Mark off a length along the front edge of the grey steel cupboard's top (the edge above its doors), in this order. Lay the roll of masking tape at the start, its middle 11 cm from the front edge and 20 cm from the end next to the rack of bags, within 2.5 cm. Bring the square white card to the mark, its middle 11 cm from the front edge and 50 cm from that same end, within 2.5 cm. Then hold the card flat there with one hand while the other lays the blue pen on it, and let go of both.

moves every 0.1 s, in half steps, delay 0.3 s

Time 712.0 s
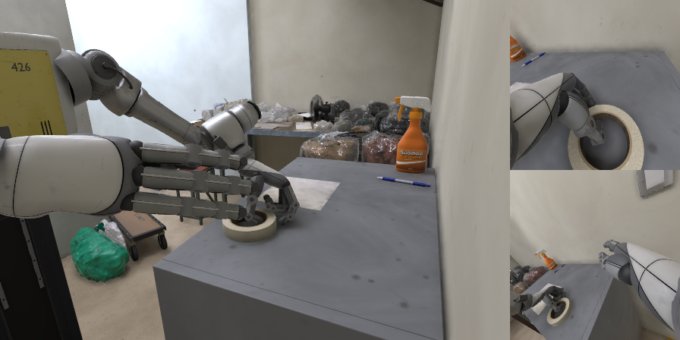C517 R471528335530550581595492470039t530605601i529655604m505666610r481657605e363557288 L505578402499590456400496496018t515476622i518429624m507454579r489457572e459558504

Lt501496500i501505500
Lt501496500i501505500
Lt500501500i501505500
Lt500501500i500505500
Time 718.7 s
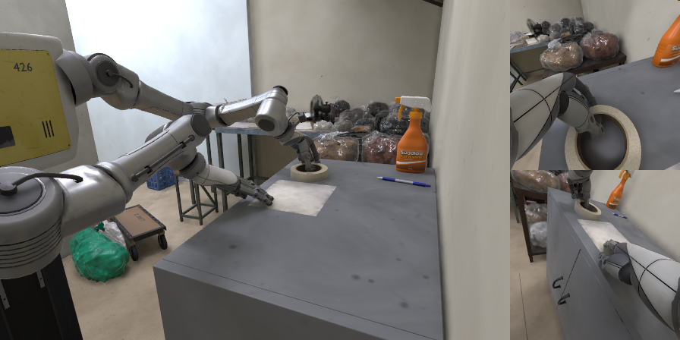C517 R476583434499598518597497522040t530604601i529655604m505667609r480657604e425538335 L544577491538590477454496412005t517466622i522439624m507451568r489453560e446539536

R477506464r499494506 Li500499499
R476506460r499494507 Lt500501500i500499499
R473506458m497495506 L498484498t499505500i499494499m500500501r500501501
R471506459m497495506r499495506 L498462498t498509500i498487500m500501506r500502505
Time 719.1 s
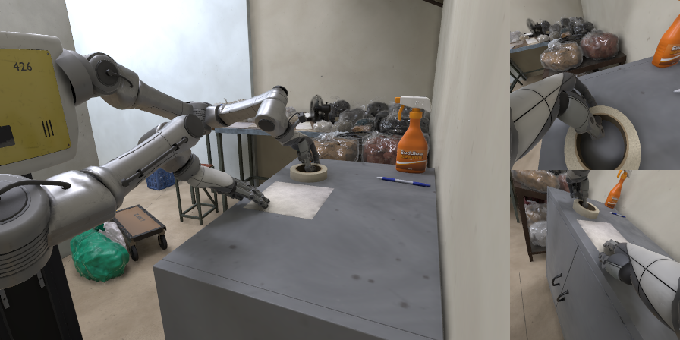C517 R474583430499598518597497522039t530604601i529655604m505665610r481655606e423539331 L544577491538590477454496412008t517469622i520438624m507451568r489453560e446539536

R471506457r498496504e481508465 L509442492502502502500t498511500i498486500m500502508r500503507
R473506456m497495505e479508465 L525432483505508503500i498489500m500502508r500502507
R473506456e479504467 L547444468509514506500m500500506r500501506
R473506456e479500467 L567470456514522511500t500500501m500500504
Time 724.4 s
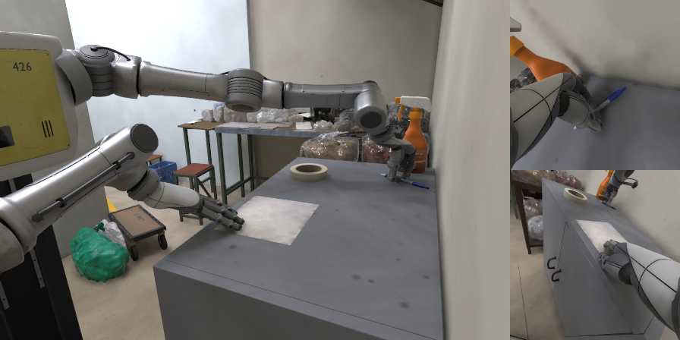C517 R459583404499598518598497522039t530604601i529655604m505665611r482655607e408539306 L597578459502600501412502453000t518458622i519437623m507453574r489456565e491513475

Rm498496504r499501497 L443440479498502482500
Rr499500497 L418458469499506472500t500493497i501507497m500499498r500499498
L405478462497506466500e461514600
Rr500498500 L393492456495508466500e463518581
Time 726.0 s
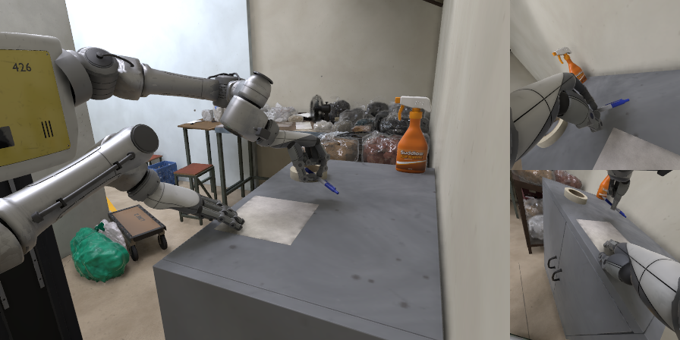C517 R459583404498598518598498522040t530604601i529655604m505666610r481657604e408539306 L531564430534594492411529464000t518457622i519438623m507451568r489453560e478516512

L429522463511506537500t500492497e528472448
Rm498495506 L446536472507504525500t500492497e518494458
Rm498494506r500498502 L459546479505502513500t500493497e512508467
Rm498493507r500497503 L475546489t500493497e508508478
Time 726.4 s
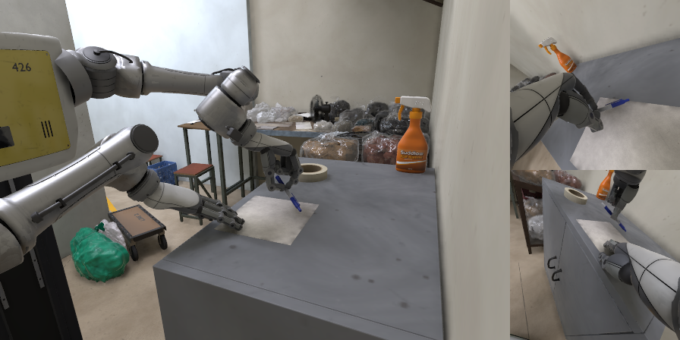C517 R459583404499598518598497522040t530604601i529655604m505666610r481657605e408540306 L513566423514599497406513470000t518457622i519438623m507451568r489453560e483512503

Rr500498502 L491538496500500502500t500492496e504504487
Rm498494506r499499501 L498526498t500492496
L498516498t500492496
Lt500492496
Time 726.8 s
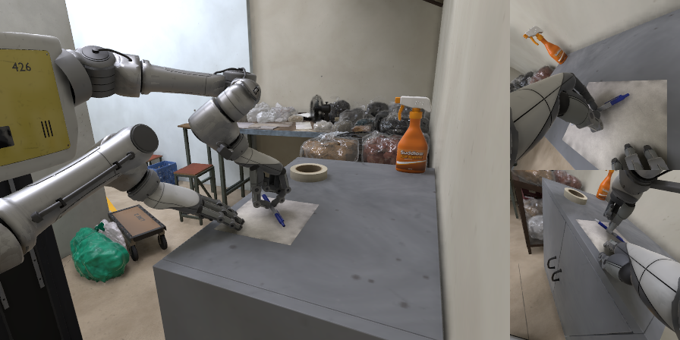C517 R459583404499598518598497522039t530604601i529655604m505666610r481657605e408539306 L504576419503600501404503472000t518457623i519438623m507451568r489453560e486512496

Lt500492497
L498502498t500492497
Lt500492497
Rr500498502 L498498498t500492497
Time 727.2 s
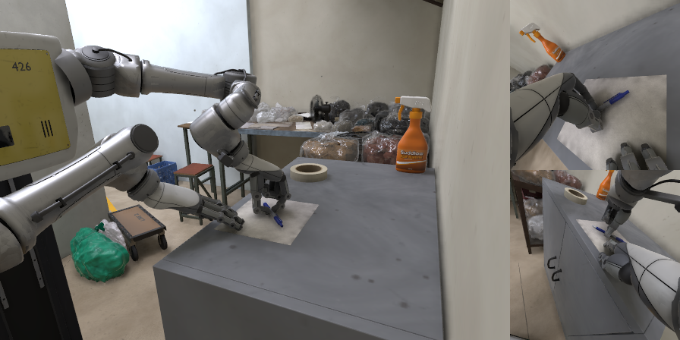C517 R459583404499598518598497522039t530604601i529655604m505666610r481657605e408539306 L504579419502600501404502472000t518457622i519438623m507451568r489453560e486513496

Lt500492497
Lt500492497
Lt500492497
Lt500492497
Lt500492497
Lt500492497
Lt500492497
Lt500493497i501506498
Lt500497499i501503499
Lt500501500i500500499
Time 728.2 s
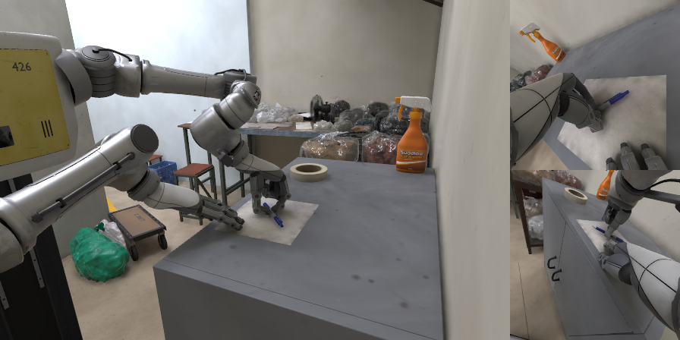C517 R459583404499598518598497522039t530604601i529655604m505666610r481657605e408539306 L504579419502600501404502472000t518457622i519438623m507451568r489453560e486513496

Li500499500
Lt500501500
Rr500498503 Lt500501500i500499500
Lt500502500i500498500
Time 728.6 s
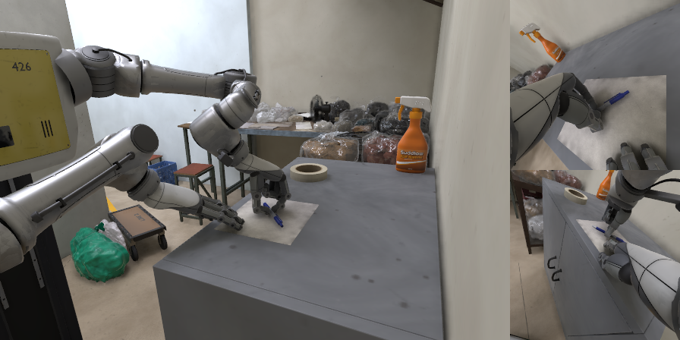C517 R459583404499598518598497522039t530604601i529655604m505666610r481657605e408539306 L504578419502600501404502472000t518458622i519438623m507451568r489453560e486513496

Lt499507500i499493500m500501502r500501502
Lt498511500i498489501m500501506r500502505
Rr500497503 Li499492501m500501506r500501506
Li499497501m500500507r500501506
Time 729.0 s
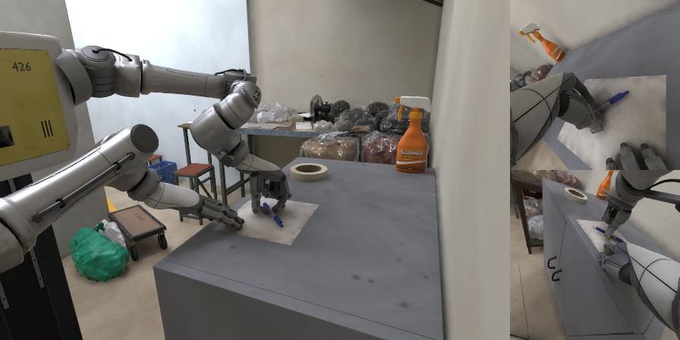C517 R459583404499598518598497522039t530604601i529655604m505666610r481657605e408539306 L504579418502600501404502472000t518459622i519436623m507451568r489453560e486513496

Rr500497502 Li500501500m500500506r500501505
Rr500498502 Lm500500505r500502504
L498488500r500501503
L498474500
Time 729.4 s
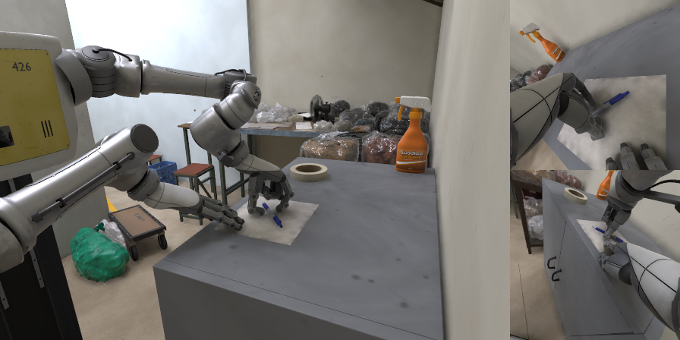C517 R459583404499598518598497522039t530604601i529655604m505666610r481657605e408539306 L504579418502600501404502472014t516469622i518427624m507452574r489455566e486513496

L500454500
L502436502
R496498499499500504500 L505428507496500493500m500500501
R496490501500500502500 L511428512493500483500
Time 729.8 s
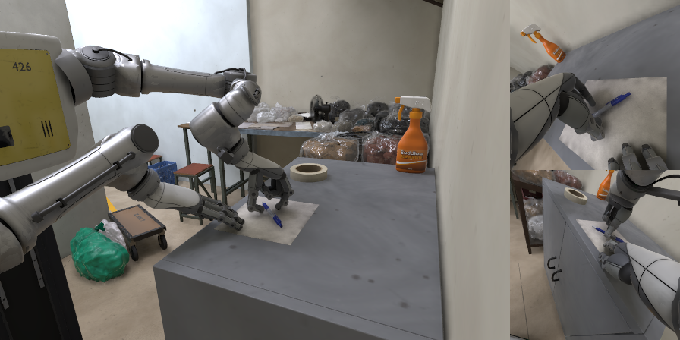C517 R459583404499598518598497522039t530604601i529655604m505666610r481657605e408539306 L504576419502600501404502472014t516470622i518428624m507453579r489457571e486511496

R496482501500500500500 L514430518489500474500
R494474501m499497503r500500499 L516434521488500468500
R496458499m501501499r500501498 L518442521488500468500
R498440498m501505495r500502498 L518450519488500472500
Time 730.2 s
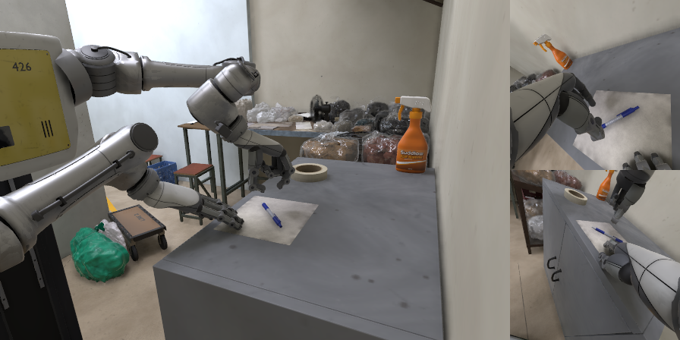C517 R459582404499598518598497522038t530604601i529655604m504663613r481655607e409539306 L506563420508600498404507472014t516470622i518428624m507453580r489456571e486504499

R498430492503500493500m501505495 L513460516489500478500
R495428487505500483500e493478477 L509470513493500483500
R492430479509500474500 L503482505496500491500
R491434475512500467500
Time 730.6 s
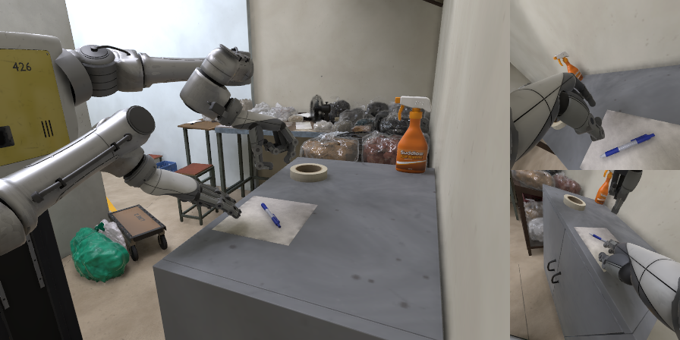C517 R459574404499598518598497522038t530604601i529655604m504662614r481656605e411534305 L511551424529595489408524470014t516470622i518428624m507453580r489456571e483497507

R491442473512500467500
R493450477511500471500
R495462485508500478500
R496472489505500483500
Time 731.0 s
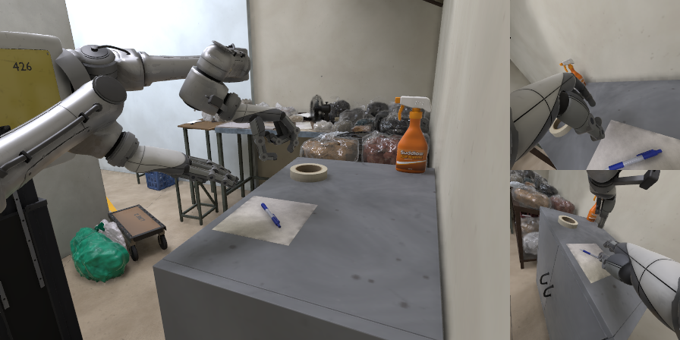C517 R459560401516596524596479521039t530604601i529655604m504665611r481657605e408531299 L513547426536592486410530469014t516470622i518428624m507453580r489456571e481495510

R496482493
R497492496501500496500
hold
hold
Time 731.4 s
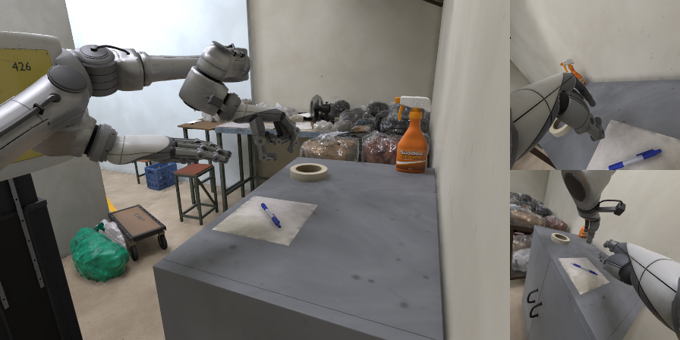C517 R458551398531590529591462519039t530604601i529655604m504665611r481657605e402531293 L513547426536592486410530469014t516470622i518428624m507453580r489456571e481495510

hold
hold
R496500499
R496500501 L498498498
L500498498
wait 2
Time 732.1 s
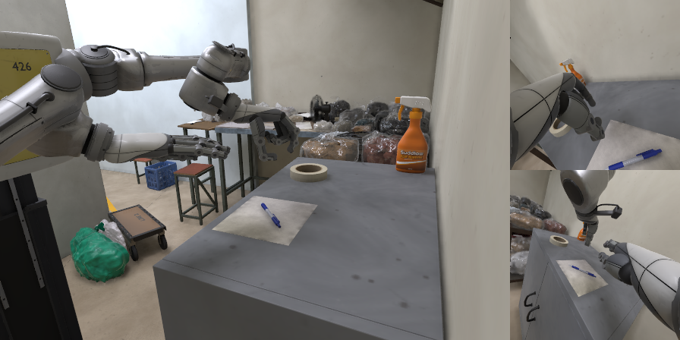C517 R459551397533590530590461519039t530604601i529655604m504665611r481657605e401531293 L513547425536592486410530469014t516470622i518428624m507453580r489456571e481495510

hold
hold
hold
hold
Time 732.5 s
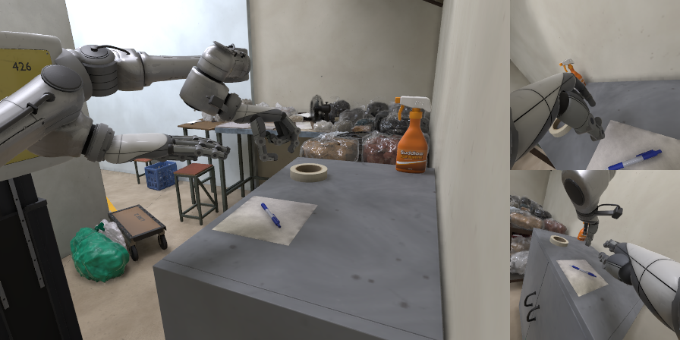C517 R459551397533590530590461519039t530604601i529655604m504665611r481657605e401531293 L513547425536592486410530469014t516470622i518428624m507453580r489456571e481495510

hold
hold
hold
hold
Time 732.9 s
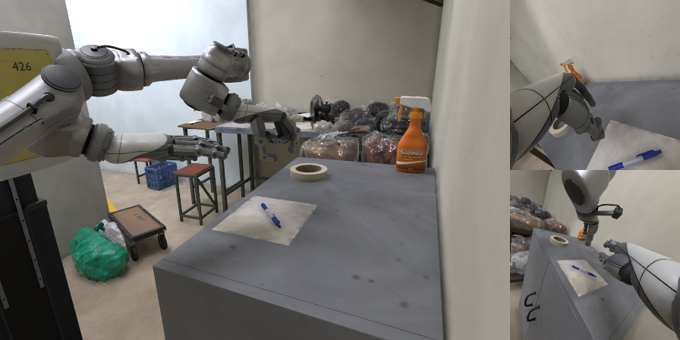C517 R458551397533590530590461519039t530604601i529655604m504665611r481657605e401531293 L513547425536592486410530469014t516470622i518428624m507453580r489456571e481495510

hold
hold
hold
hold
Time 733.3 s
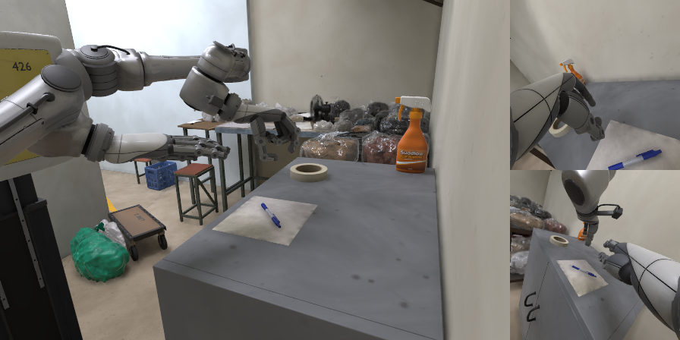C517 R458551397533590530590461519039t530604601i529655604m504665611r481657605e401531293 L513547425536592486410530469014t516470622i518428624m507453580r489456571e481495510

done
